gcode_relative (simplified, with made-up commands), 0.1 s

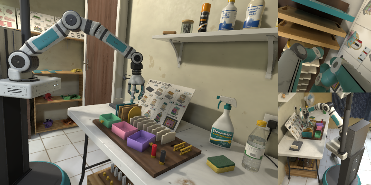R 707 123 909, 9 5 -99, 99 8 10, 19, tips 0 -16 146, -20 7 93, 10 15 147, -11 15 147, -97 -32 140. Base. Camera 731 -902 1153, -1 98 -20, 99 3 10

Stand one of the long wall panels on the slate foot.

G91 G1 X10.8 Y-20.7 Z-6.8 A-0.1 B1.0 C-8.1 S18.9
